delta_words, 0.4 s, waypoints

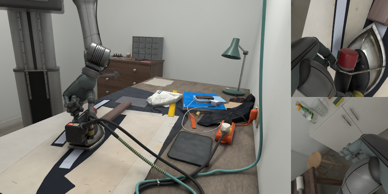R -941 65 290, 71 39 -58, -70 41 -58, 114, tips 18 -13 147, 25 124 148, 5 125 149, -15 125 145, -33 123 122. L -214 297 625, 14 75 -64, 77 -49 -41, 36, tips 19 -18 148, 17 -93 149, 8 -52 79, -12 -49 71, -25 -48 64. Camera 375, 1 30 95, 100 -4 0

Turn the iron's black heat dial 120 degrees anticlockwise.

R right 0 tipaway 0 L down 2 near 2 ccw 4 close 15t499486498i501512498m500499496r500499496l500499498
